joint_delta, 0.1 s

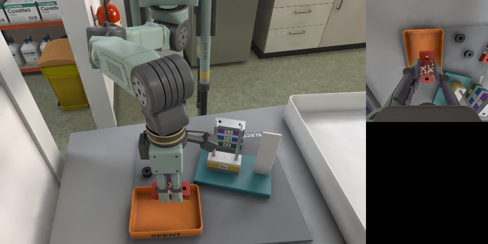R joints 29 107 -84 60 -78 104 -57, 851 30 105, 0 0 -100, -100 -2 0, 31. Torso joints 587. Base. Camera 1163 66 559, -74 -2 -67, -1 100 -2

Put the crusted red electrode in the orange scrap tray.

R510480492520490480484489 B500500500
